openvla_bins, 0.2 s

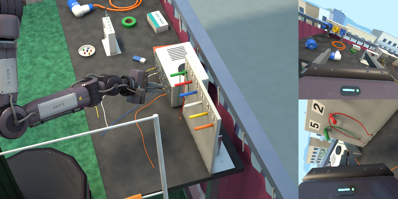R 36 -40 1601, 79 4 61, -14 98 12, 5. L -483 -455 1997, 94 -21 25, 32 48 -82, 110. Base. Camera 2186, -2 -66 -75

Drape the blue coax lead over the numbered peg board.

135 134 93 167 156 134 0 128 128 128 128 128 128 255 128 128 128
